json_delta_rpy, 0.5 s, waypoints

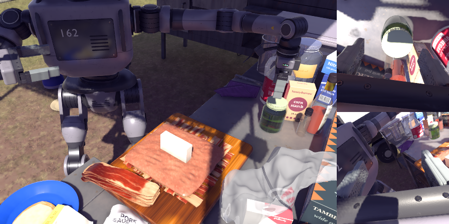R 387 -60 343, -41 91 -7, 89 38 -25, 94. L 374 661 189, 1 1 -100, -90 44 0, 94. Camera 1123 178 678, -80 11 -59, 13 99 0

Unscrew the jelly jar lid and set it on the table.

{"right": {"position": {"x": 0.1, "y": -0.2, "z": -0.2}}, "left": {"position": {"x": -3.7, "y": 12.7, "z": -1.9}, "rotation": {"roll": 0.2, "pitch": 0.8, "yaw": -6.4}}}
